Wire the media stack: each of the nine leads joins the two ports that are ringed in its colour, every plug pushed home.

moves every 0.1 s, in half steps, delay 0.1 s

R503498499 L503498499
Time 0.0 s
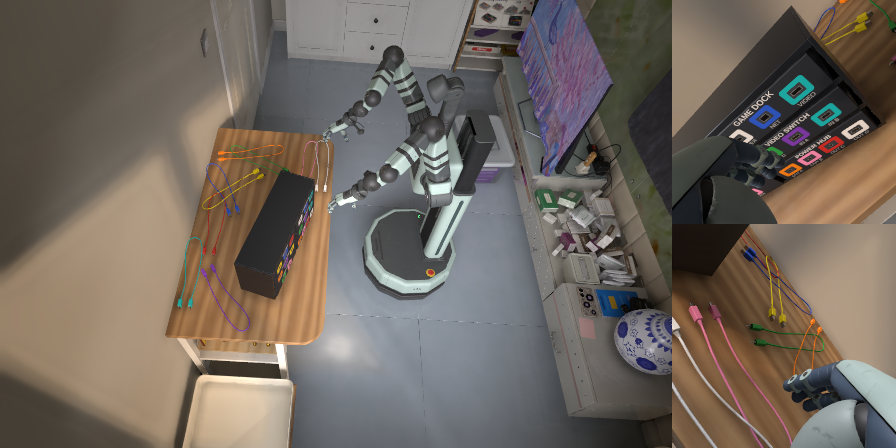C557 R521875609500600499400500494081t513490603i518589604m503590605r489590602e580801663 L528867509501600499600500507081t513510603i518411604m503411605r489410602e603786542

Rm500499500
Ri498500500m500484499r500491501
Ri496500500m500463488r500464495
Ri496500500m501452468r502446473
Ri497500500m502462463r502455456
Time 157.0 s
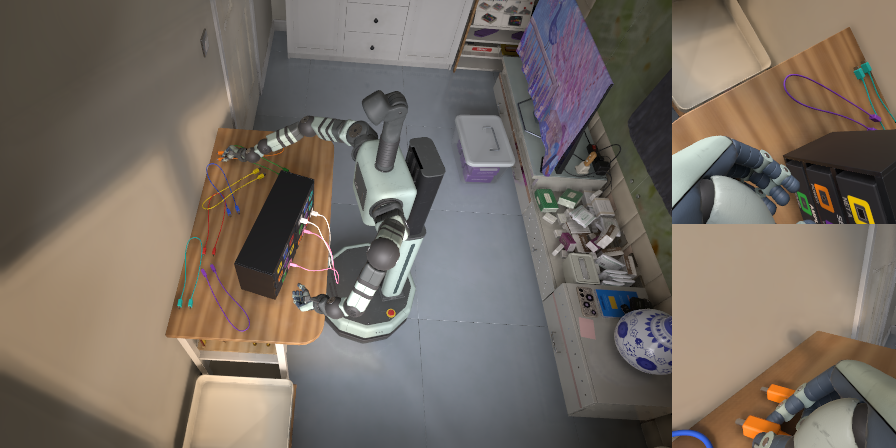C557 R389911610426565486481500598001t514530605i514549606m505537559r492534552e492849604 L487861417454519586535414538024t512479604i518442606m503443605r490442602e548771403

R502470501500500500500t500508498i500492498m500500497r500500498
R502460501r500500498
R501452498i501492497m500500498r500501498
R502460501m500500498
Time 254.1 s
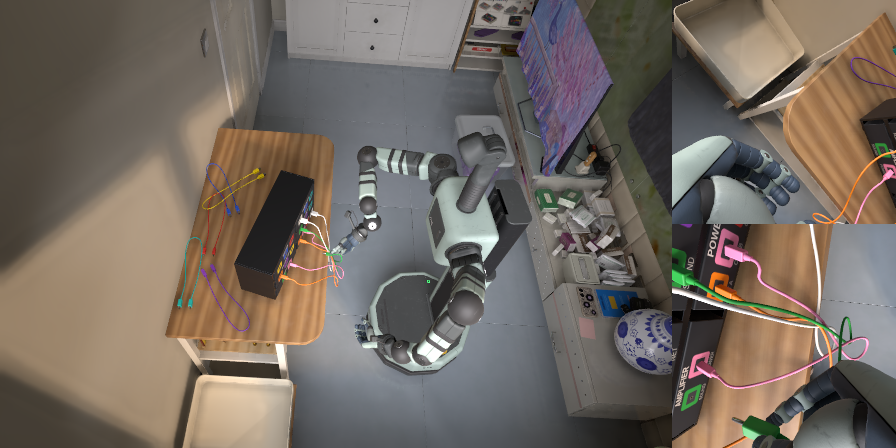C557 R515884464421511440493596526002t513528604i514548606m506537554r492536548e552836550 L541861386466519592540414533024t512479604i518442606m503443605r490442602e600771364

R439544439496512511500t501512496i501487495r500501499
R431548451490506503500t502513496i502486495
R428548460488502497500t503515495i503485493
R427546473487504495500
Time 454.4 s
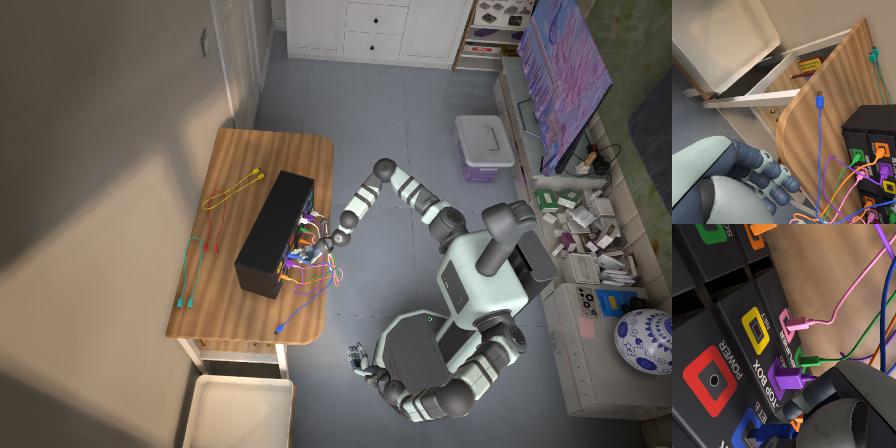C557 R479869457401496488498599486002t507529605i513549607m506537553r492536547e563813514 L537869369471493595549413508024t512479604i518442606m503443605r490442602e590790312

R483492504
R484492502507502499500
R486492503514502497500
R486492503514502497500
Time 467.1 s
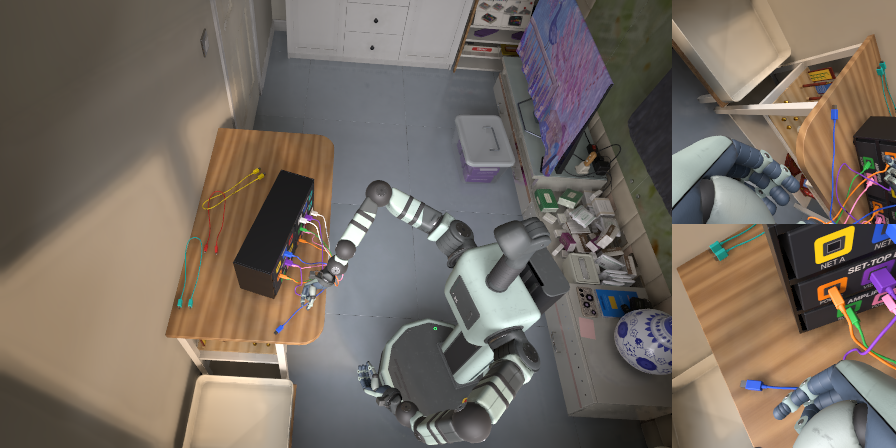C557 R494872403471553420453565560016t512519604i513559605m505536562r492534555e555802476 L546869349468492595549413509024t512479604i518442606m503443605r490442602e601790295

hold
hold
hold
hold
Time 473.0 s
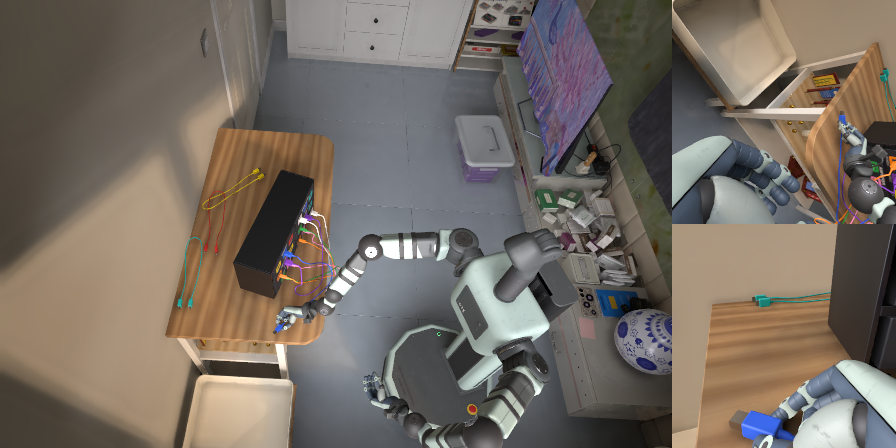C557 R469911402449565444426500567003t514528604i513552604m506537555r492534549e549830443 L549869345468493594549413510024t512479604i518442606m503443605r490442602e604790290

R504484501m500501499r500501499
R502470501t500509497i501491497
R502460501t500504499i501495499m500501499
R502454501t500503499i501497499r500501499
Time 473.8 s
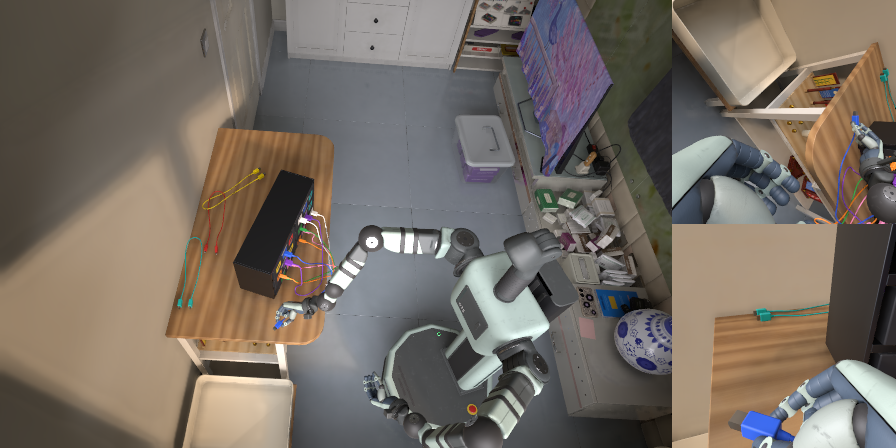C557 R470901402450566444426500567005t514527604i514552604m506538553r492536548e549821447 L549869345468493594549413510024t512479604i518442606m503443605r490442602e604790290

hold
hold
R510490502499504504500
R522480505495508507500
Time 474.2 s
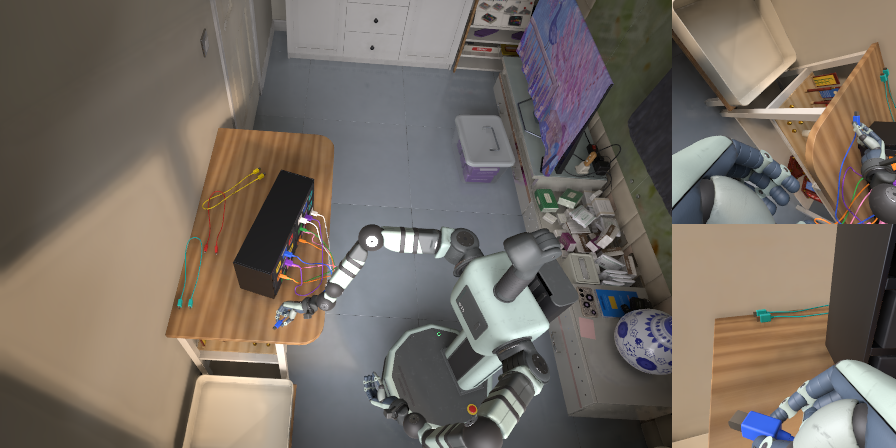C557 R470900402450566444426500567005t514527604i513552605m506538554r492536548e549821447 L549869345468493594549413510024t512479604i518442606m503443605r490442602e604790290

R537464509492514510500
R550452514488518513500
R559440520486518518500i501493498
R562432527485516520500t500507498i501492498
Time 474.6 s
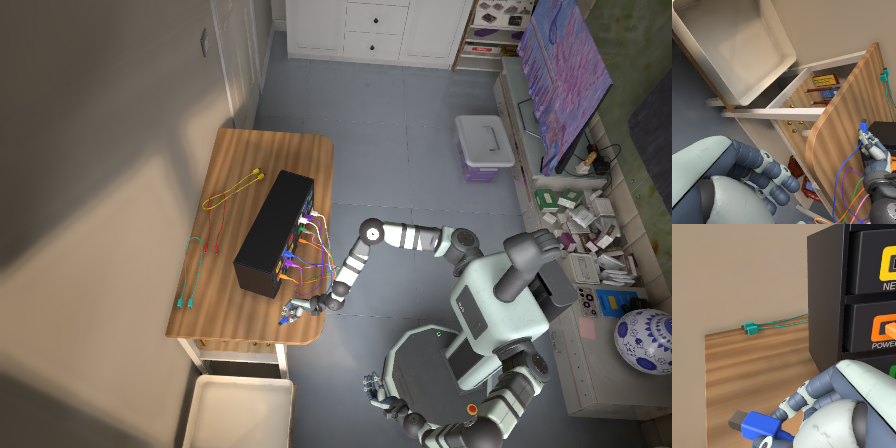C557 R478892404438557446434500575005t514527604i513552605m506538554r492536548e550816455 L549869345468493594549413510024t512479604i518442606m503443605r490442602e604790290

R559428535486508518500t501509497i502491497m500500499
R556428542490500515500t501510497i502490497r500500499
R551428549490494513500t501512496i502488496
R547430555491490511500t501513496i501487496e537406537
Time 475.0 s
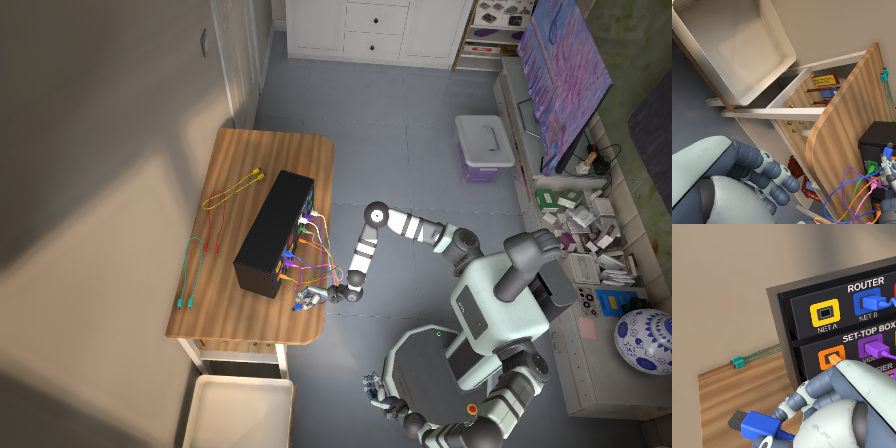C557 R491876413429543444437498578004t514528604i514552605m506538553r492536547e556805468 L549869345468493594549413510024t512479604i518442606m503443605r490442602e604790290

R542430562495490507500t501511497i501489497e543396522
R537430569497492501500t501509497i501491497e548396509
R533432574499496497500t501510497i502489496
R531436579501502492500t501506499i501493498e577430549
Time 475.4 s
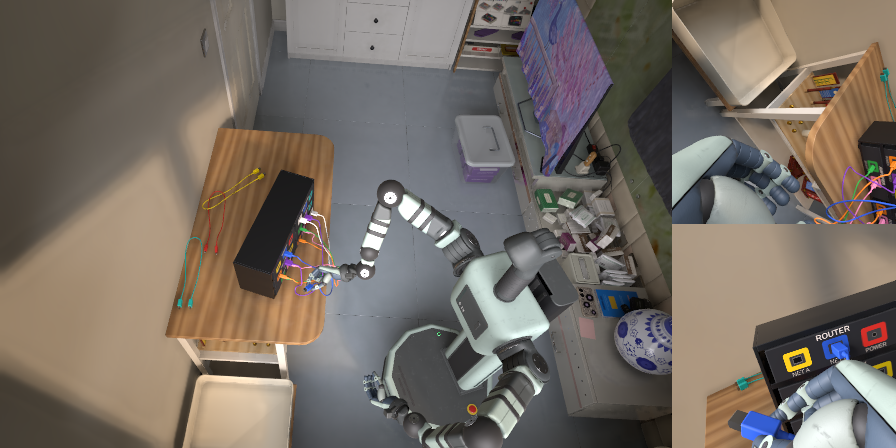C557 R498863424432539438432499574004t514528604i513552605m506538553r492536547e563787471 L549869345468493594549413510024t512479604i518442606m503443605r490442602e604790290

R531446579504512484500t501505499i501495499e580428530
R528452580508522480500m500500501r500500501e570420492
R523456581510534476500t500508498i501493498e549422453
R519464577510542474500t500509497i501491497m499500500
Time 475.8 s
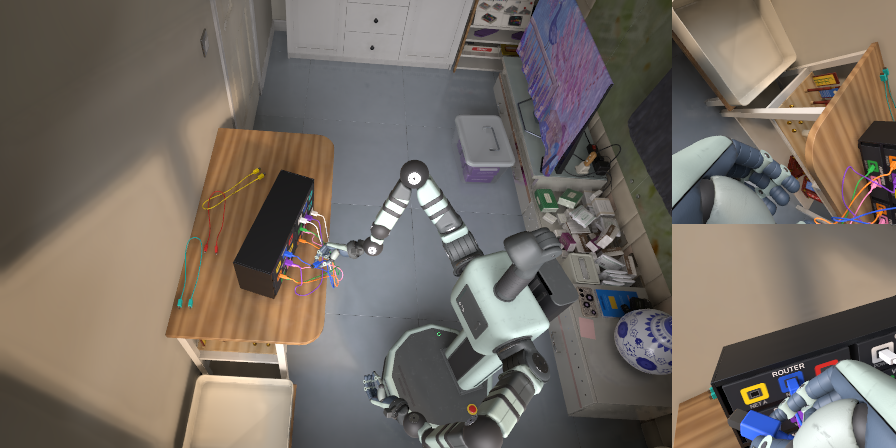C557 R505850443432550446440505580005t514527604i513552605m506537553r492536547e583767474 L549869345468493594549413510024t512479604i518442606m503443605r490442602e604790290

R516472573510548474500t500510496i501490496m500500499
R515482571507552477500t501512496i502488496r500500499
R514490568506554481500t501513495i502487495
R513496564504554484500t501513496
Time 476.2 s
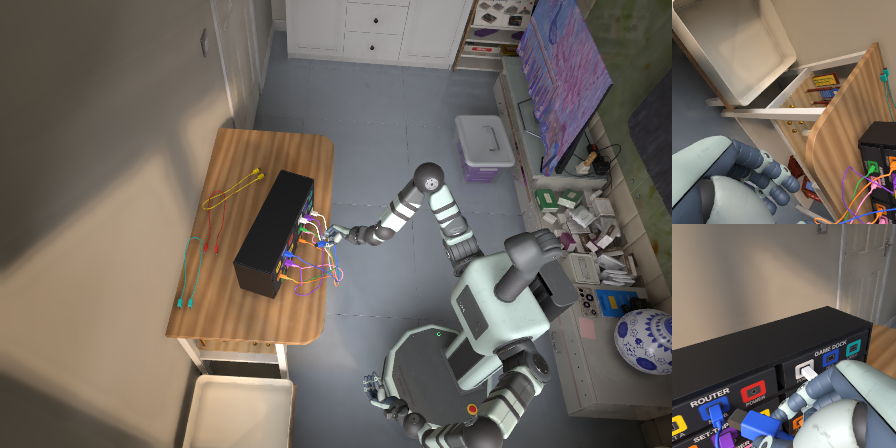C557 R509846460428565475473508596004t514528604i513551605m506537553r492536547e584758458 L549869345468493594548413510024t512479604i518442606m503443605r490442602e604790290

R513504559506554491500
R514510557507554494500t501510497i502490497
R512516556509554499500t501509497i502491497
R513522559512554503500t500505499i501496499
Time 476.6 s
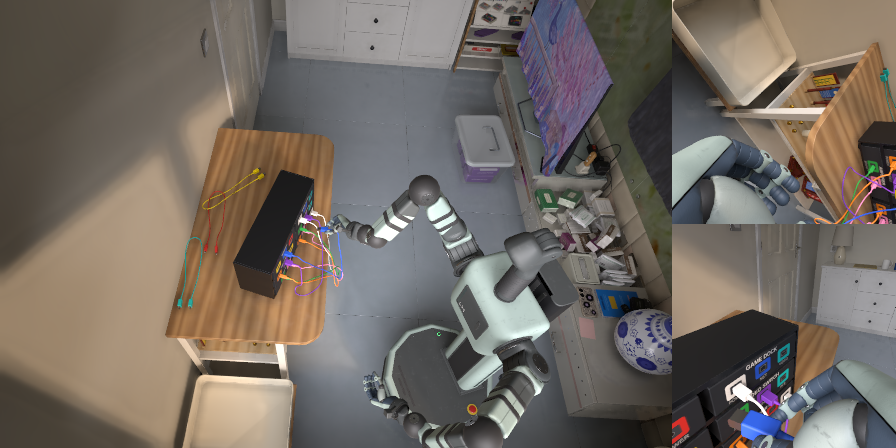C557 R511848472429570502509506599004t514528604i513551605m506537553r492536547e579760450 L549869345468493594549413510024t512479604i518442606m503443605r490442602e604790290

R509532562515550506500m500500501r500500501
R503538566515542506500
R493544571514530503500
R482546571513516501500
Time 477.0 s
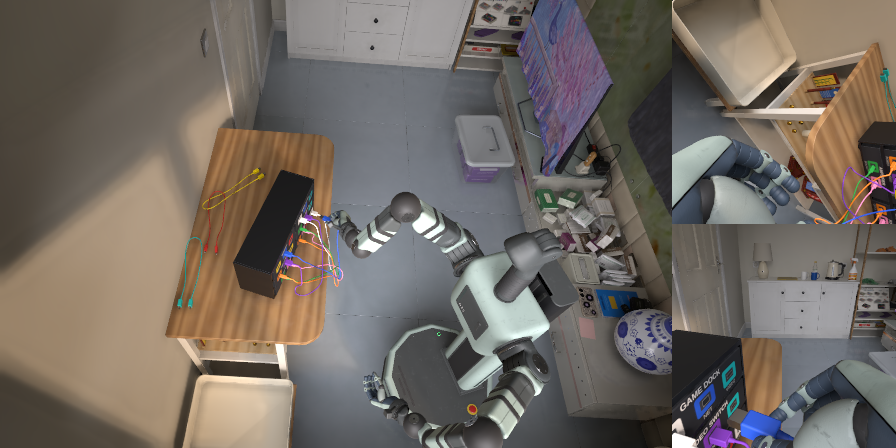C557 R513854487434566535545498589005t514527604i513552605m506537553r492536547e566771442 L549869344468493594549413510024t512479604i518442606m503443605r490442602e604790290

R474544565510500497500
R470540559504486495500
R471528544500480496500t501507498i501493498
R476518531498480495500t501508497i501492497
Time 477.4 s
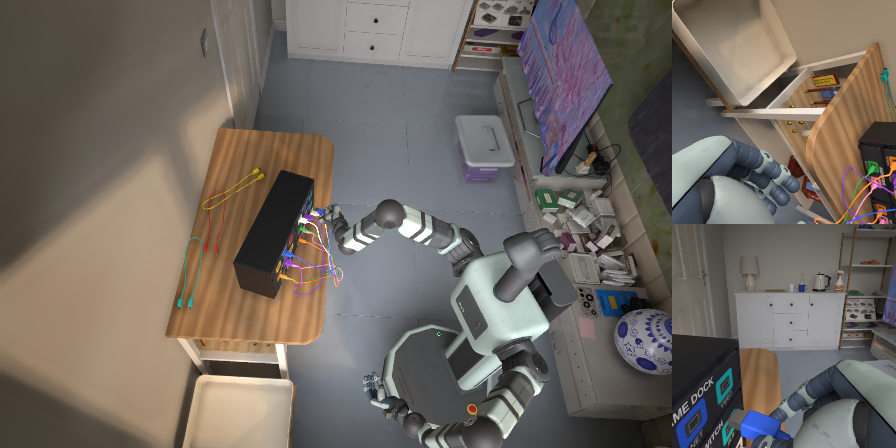C557 R506865503436565540545491589005t514527604i513552605m506537553r492536548e557784448 L549869345468493594548413510024t512479604i518442606m503443605r490442602e604790290

R484510519498484495500t501507498i501493498
R491506511499488497500t500505499i500495499
R496502505498494499500
hold
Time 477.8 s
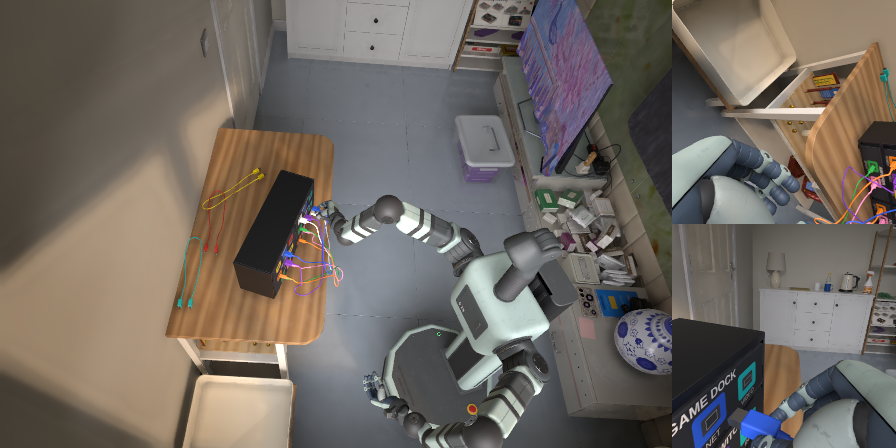C557 R503868507434568532536491593005t514527604i513552605m506537553r492536548e558785451 L549869345468493594549413510024t512479604i518442606m503443605r490442602e604790290

Rt500506498i501493498m500500501
hold
hold
hold
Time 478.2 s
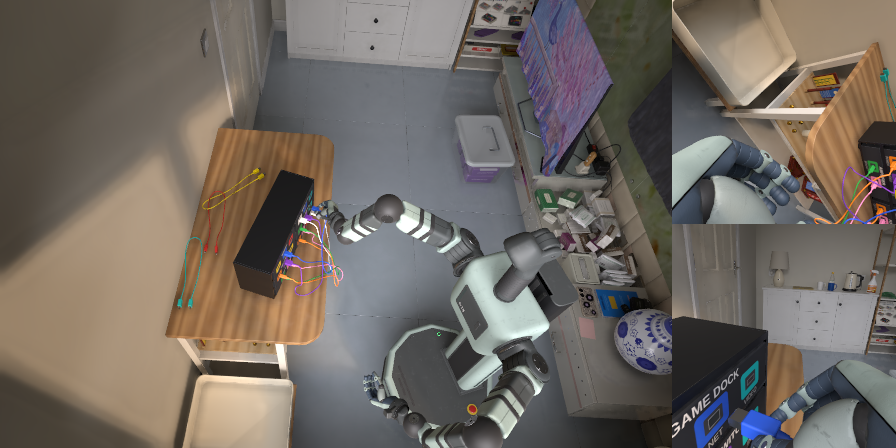C557 R502868507434568531535491593005t514527604i513552605m506537554r492536548e558785452 L549869345468493594549413510024t512479604i518442606m503443605r490442602e604790290

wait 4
R503498499
R501498498
R498498499499500497500
R496500500499500493500
R491500501497498490500
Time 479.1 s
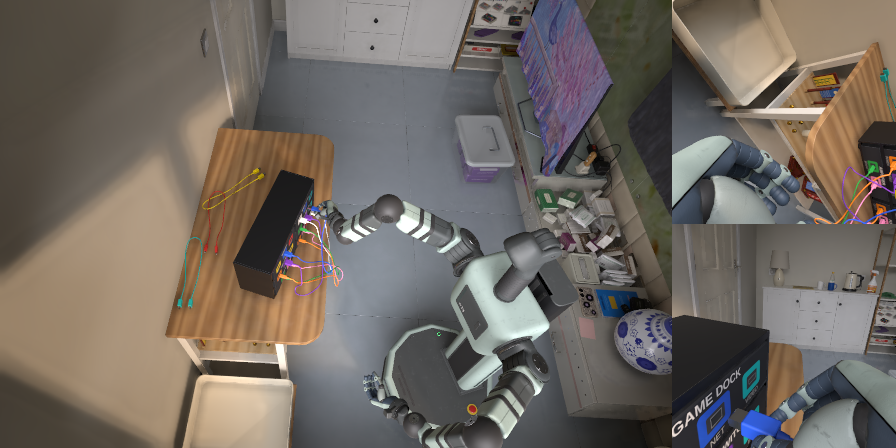C557 R502868507435569531535491593005t514527604i513552605m506537554r492536548e558785451 L549869345468493594549413510024t512479604i518442606m503443605r490442602e604790290

R488500502497498490500
R493500501499500493500
R497500501500500496500
hold
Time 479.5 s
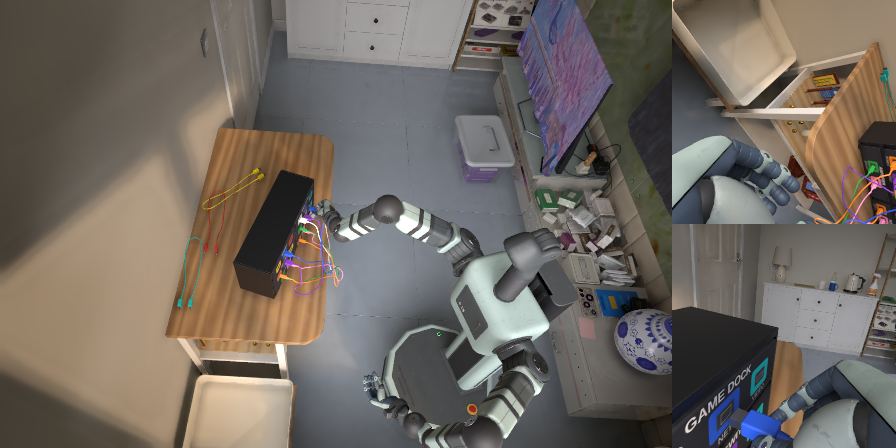C557 R499869507439574530534490594005t514527604i513552605m506537554r492536548e557785451 L549869345468493594549413510024t512479604i518442606m503443605r490442602e604790290

hold
hold
R500496500500500500500
R497496501
R497496501501500498500
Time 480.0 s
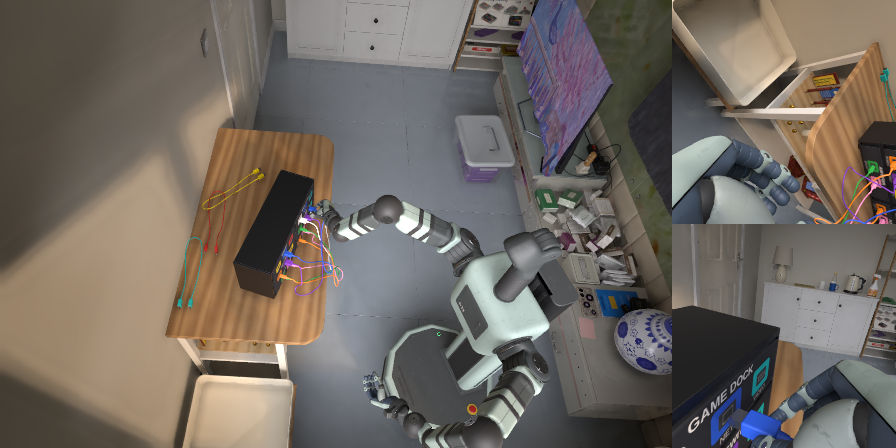C557 R499869507439574529534490594005t514527604i513552605m506537554r492536548e557785452 L549869345468493594549413510024t512479604i518442606m503443605r490442602e604790290

R497498501
R497498501
R497498501
hold
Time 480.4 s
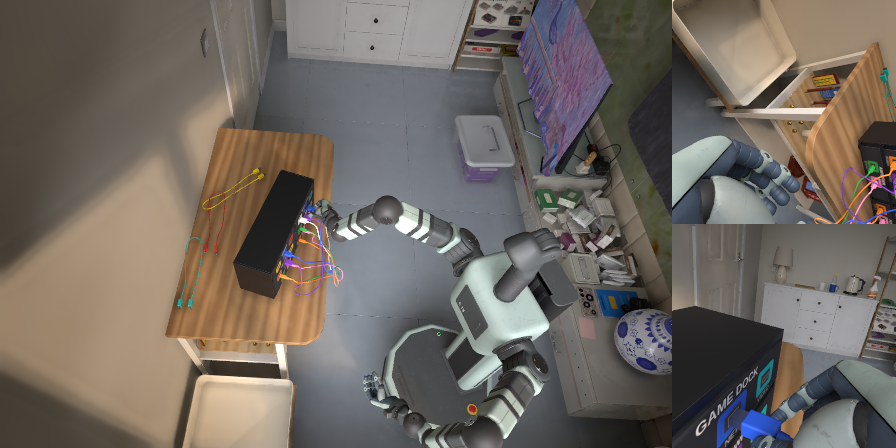C557 R498868507440574530534490594005t514527604i513552605m506537554r492536548e557786451 L549869345468493594549413510024t512479604i518442606m503443605r490442602e604790290

R499498502
hold
R500498500
Rt500508498i501491497
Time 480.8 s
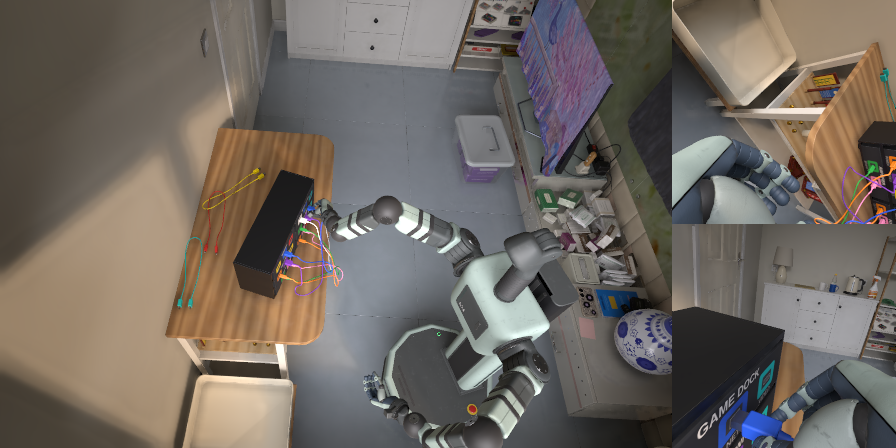C557 R498868508440574530534490594005t513527604i513552605m506537554r492536548e557786451 L549869345468493594549413510024t512479604i518442606m503443605r490442602e604790290

Rt501509498i502490497m500500499
Rt501511497i502488496
R500498500t501513496i502487495r500500499
R497498501t501514496i502485495
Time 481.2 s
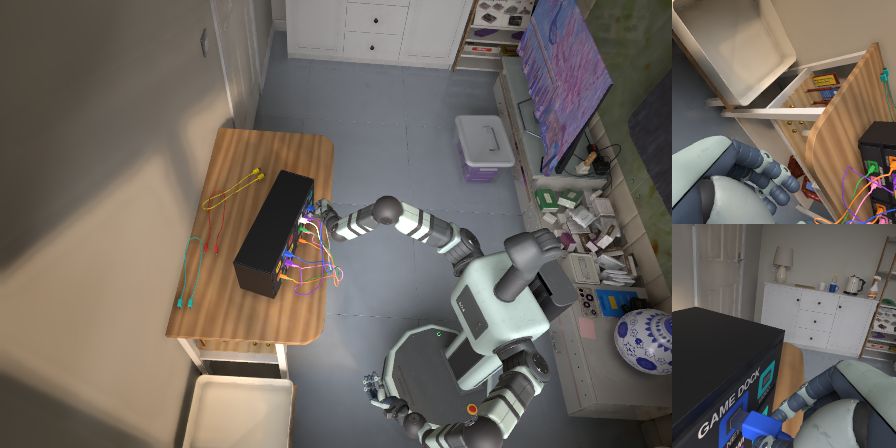C557 R497868508440574530534490594004t513528604i513551605m506537553r492536548e557786451 L549869345468493594549413510024t512479604i518442606m503443605r490442602e604790290

hold
R495500502t502514495
R491498501
R487498501
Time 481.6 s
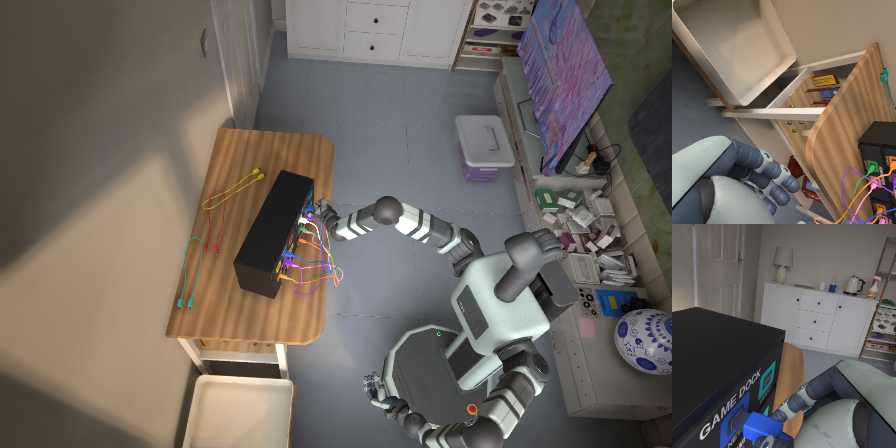C557 R497868508440575530534489594004t512528604i513551605m506537553r492536547e557787451 L549869345468493594549413510024t512479604i518442606m503443605r490442602e604790290

R485498500499500502500
R487498501
R491498501
hold
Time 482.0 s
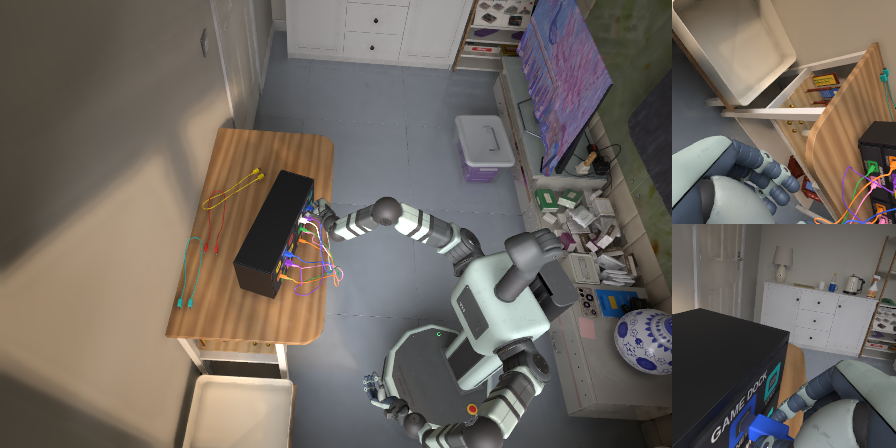C557 R496868508440575530534490593003t512529604i513552605m506537553r492536547e556787451 L549869345468493594549413510024t512479604i518442606m503443605r490442602e604790290

R493500501
hold
Rt504516495i503482493
R490502503t505525489i505473486
R488502504t505527488i506471485
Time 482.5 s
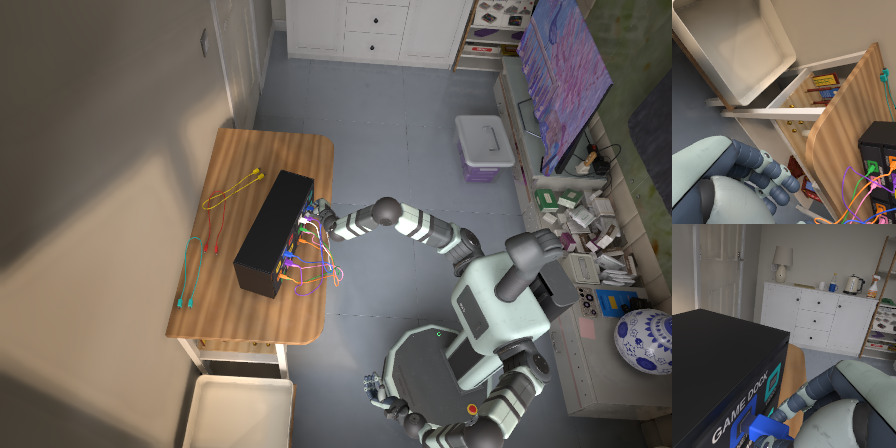C557 R495868508440575530534490593003t512529604i513552605m506537553r492536547e556787451 L549869344468493594549413510024t512479604i518442606m503443605r490442602e604790290

R486502503t505528487
R486500503
R484500502i506471485
R481500503
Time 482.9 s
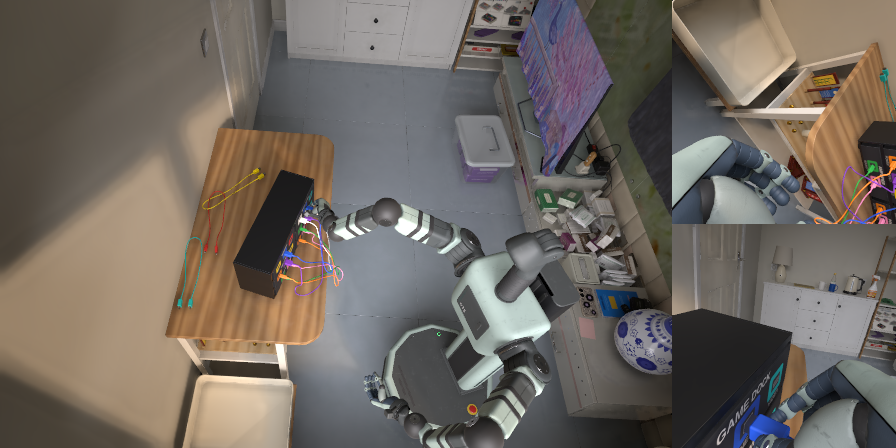C557 R495868508441575530534490593003t513529604i513551605m506537553r492536547e556788451 L549869344468493594549413510024t512479604i518442606m503443605r490442602e604790290

hold
Rt504528486i506472485m500501499
hold
hold
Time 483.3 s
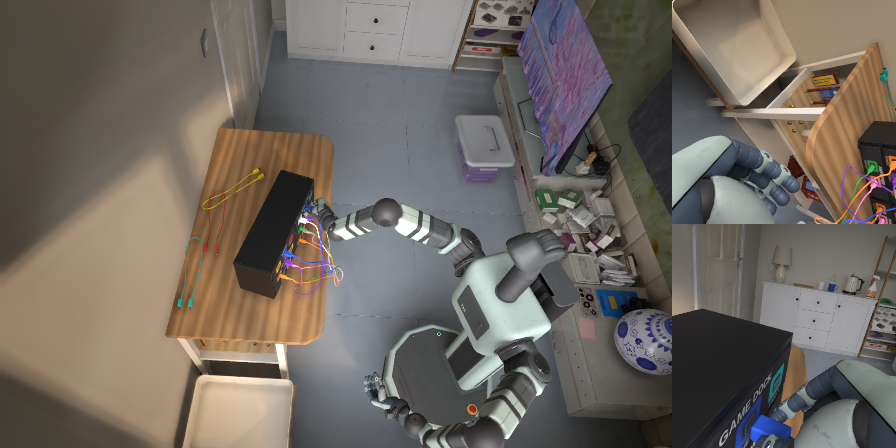C557 R494868508441575530535490593003t511530603i513552605m506538553r492536547e556789451 L549869344468493594549413510024t512479604i518442606m503443605r490442602e604791290

R485504505507498499500
R484506507513498499500
R485506505509498499500
hold
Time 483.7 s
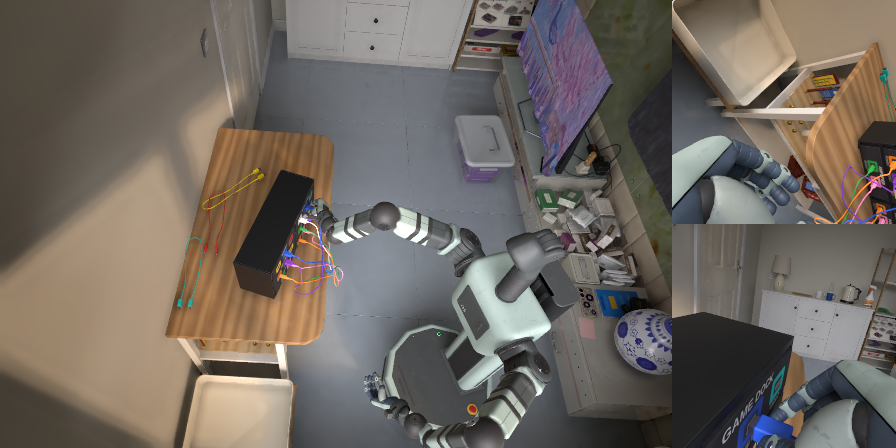C557 R494868508442574534534484593002t510531603i513553605m506538552r492536547e554791449 L549869344468493594549413510024t512479604i518442606m503443605r490442602e604791290

R486502503502498501500
R486498503
R487498501
R485498500
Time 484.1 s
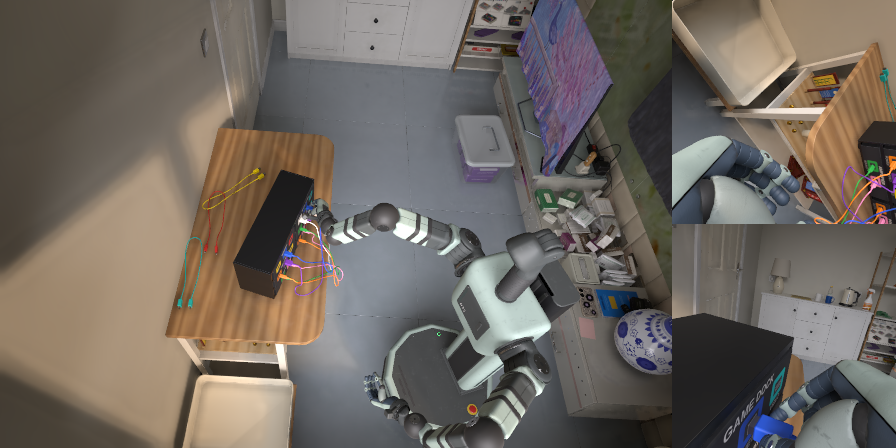C557 R494868508443574535534483592002t510532603i513553605m506538552r492536547e554791448 L549869344468493594549413510024t512479604i518442606m503443605r490442602e604791290

hold
R487498501
R488500502
R488502504
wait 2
L499500502
hold
R488500502t507523490i506471487
R497500501t506520492i505474489
